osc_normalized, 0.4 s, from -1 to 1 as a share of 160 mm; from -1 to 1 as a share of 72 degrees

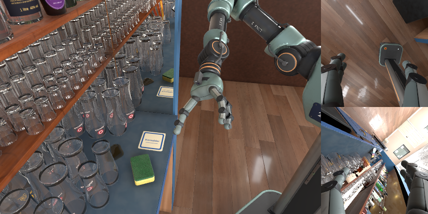R 517 -201 278, 73 61 -33, -35 73 58, 120, tips 0 -69 146, 12 68 147, -12 68 147. L 313 326 189, 0 0 -100, 0 -100 0, 126, tips 0 75 145, 12 -74 147, -12 -74 147. Camera 793 62 630, -42 -66 -62, -83 55 -2

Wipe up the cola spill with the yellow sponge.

[0.076, -0.080, -0.105, 0.241, 0.109, -0.130, -0.91, 0.000, 0.000, 0.000, 0.000, 0.000, 0.000, 0.000, 0.000, 0.000, 0.000, 0.000, 0.000, 0.000, 0.000, 0.000, -1.00, 0.000, 0.000, 0.000, 0.000, 0.000, 0.000, 0.000, 0.000, 0.000]
